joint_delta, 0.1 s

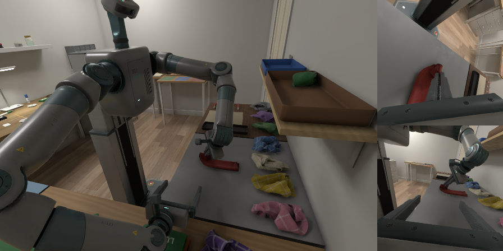R joints 41 76 -83 99 -14 59 -127, 401 -303 854, 0 97 -24, 100 0 -1, 125. L joints 86 -10 -122 78 -68 94 -65, 441 -13 813, -34 55 -76, -40 65 65, 5. Torso joints 719. Camera 591 -769 1377, -27 85 -46, 96 28 -5

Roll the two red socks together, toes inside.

L480471488437508533475502
